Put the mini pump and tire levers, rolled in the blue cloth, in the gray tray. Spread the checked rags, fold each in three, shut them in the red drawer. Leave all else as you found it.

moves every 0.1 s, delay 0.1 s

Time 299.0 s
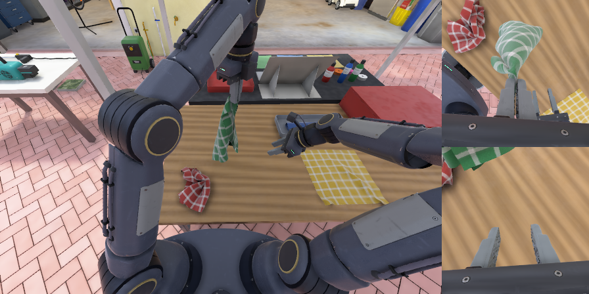C552 R552632349447579531551500586040e586540266 L513578354500600499569501572002e472544292 E500552

R488493500506500510504 L498499499501485500500
R488493500506500510500 L498499499500486500500
R488493500506500510500 L499499499500486500500
R489494499506500510500 L499500499500485500500
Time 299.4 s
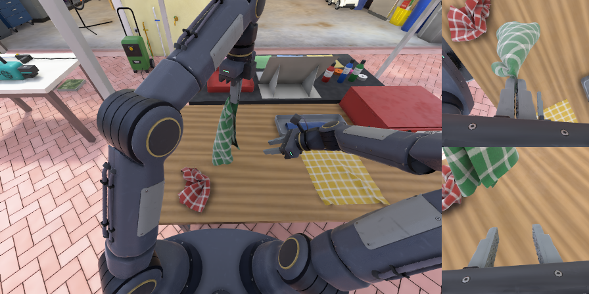C552 R547629349436568537551500586044e588540266 L513578354500600500553501585002e472544292 E500552

R489493499506500510503 L499499498500485500500
R488493499506500511500 L499499498500485500500
R488493500506500511500 L499499499500486500500
R489493500506500510500 L499500499500486500500
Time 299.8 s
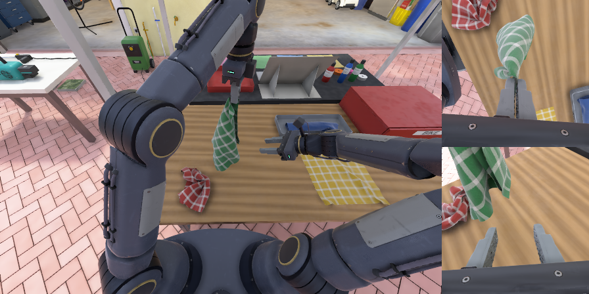C552 R543627349427554543551500586047e590542267 L513578354500600499534501594002e473544291 E500552

R489493499506500510503 L499500499500486500500
R491494499505500508500 L499499499501489500500
R494496499504500506500 L499499499501492500500
L498499499500496500500
